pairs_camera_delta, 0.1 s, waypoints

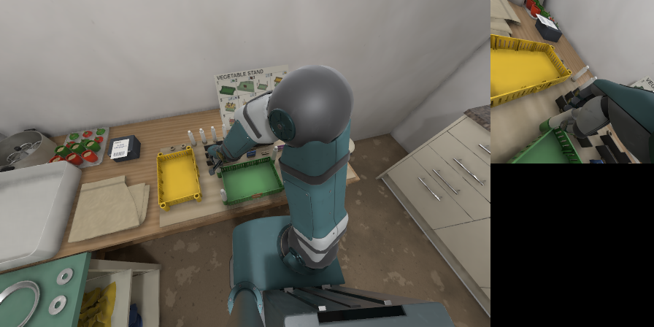R -125 0 766, 0 53 85, -61 -67 42, 17, tips 15 29 124, 24 61 125, 6 61 125. Base. Head -4 58. Camera 766, 0 -54 -84

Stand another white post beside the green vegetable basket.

position x=+0 y=+0 z=+2 rotation rx=+0.0 ry=+0.1 rz=+0.0 grip=+5 thumb thumb_x=+0 thumb_y=-2 thumb_z=+0 index index_x=+0 index_y=+3 index_z=+0 middle middle_x=+0 middle_y=+4 middle_z=+0 | base forward=+1 left=+0 turn_left=+0.0
